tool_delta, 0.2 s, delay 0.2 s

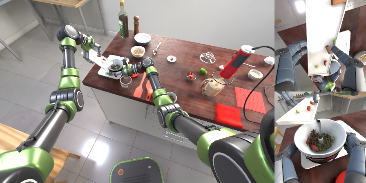R -145 637 624, -77 35 53, 56 0 83, 99, tips 0 -57 145, 12 59 147, -12 58 146. L -282 577 664, 10 99 12, 62 -16 77, 61, tips 0 38 145, 12 -40 146, -12 -40 146. Base. Head -9 56. Camera 696, 0 83 55, 100 0 0

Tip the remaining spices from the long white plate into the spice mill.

R497487491505500498485t500528500i500477501m500474501 L506530507499500504485t500481496i500516498m500515498 B500500500
